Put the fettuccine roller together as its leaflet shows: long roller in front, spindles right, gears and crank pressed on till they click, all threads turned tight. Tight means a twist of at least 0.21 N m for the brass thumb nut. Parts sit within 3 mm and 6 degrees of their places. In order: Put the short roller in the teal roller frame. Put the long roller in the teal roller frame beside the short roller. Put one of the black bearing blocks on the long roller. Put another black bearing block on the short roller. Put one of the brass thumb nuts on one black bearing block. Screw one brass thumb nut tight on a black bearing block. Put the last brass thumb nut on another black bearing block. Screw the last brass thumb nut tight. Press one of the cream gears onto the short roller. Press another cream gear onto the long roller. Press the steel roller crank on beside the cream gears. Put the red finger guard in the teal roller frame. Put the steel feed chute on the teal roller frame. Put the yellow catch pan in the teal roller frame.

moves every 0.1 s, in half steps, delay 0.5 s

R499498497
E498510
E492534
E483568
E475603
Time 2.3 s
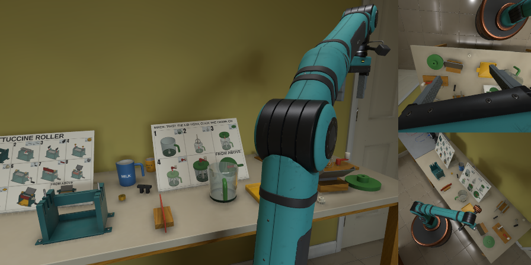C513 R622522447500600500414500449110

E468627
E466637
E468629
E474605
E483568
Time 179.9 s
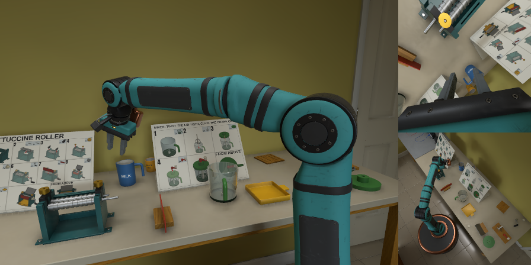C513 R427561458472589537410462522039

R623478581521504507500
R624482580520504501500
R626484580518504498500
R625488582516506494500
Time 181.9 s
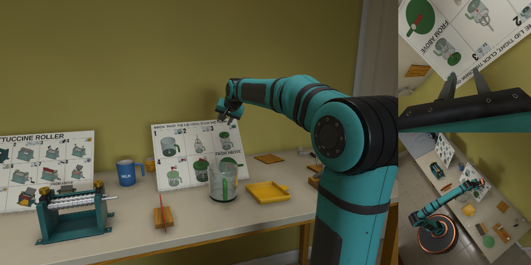C513 R529551526483565574407465510039

R622532577504508485500
R621538575504506487500
R619546572502506489500
R617552572502504489500
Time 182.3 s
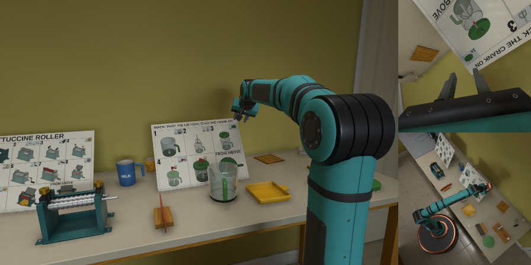C513 R551552539493563577404474513039

R613556570501504492500
R612560570501504492500
R612560567501504492500
R612560567501504492500
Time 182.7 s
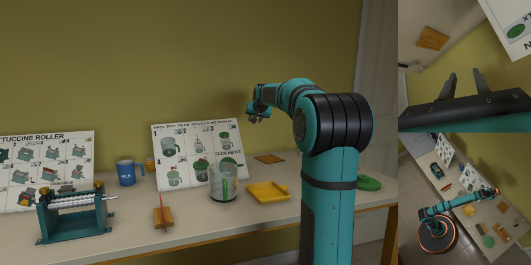C513 R573558554501562579403482516039

R610558567500504492500
R611560568500504492500
R611560568500504492500
R612560567500504492500
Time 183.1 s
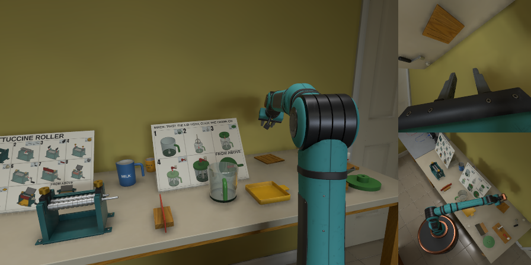C513 R590566565505562579403485518039

R610560567500504492500
R610560566500504492500
R611560566501504494500
R609558566501504494500
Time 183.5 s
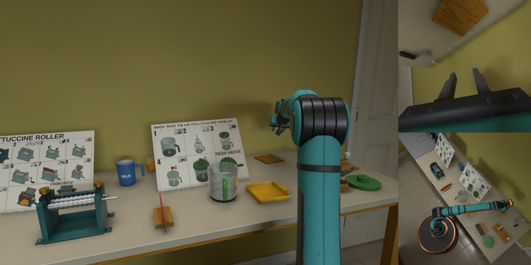C513 R611578578510561578402490520039

R605554562501504494500
R593550556500502492500
R579540547501502494500
R563532538
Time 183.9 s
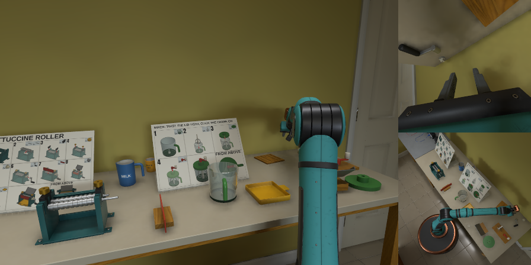C513 R627587588514561578403494522039

R545520526501502498500
R530514515501502498500
R516504506
hold
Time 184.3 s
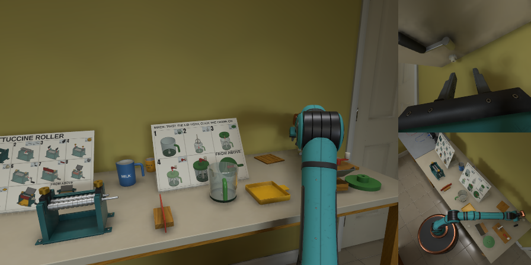C513 R645598599517561577403497523039

hold
hold
hold
hold
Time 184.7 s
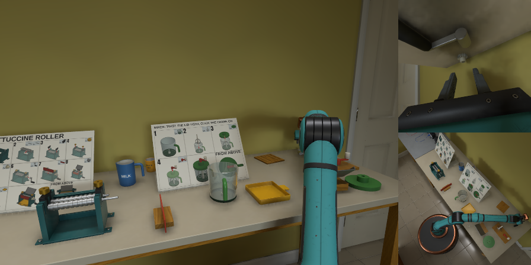C513 R655603605519561577403500524039

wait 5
R495496497
hold
hold
R499496496
R499496496
hold
hold
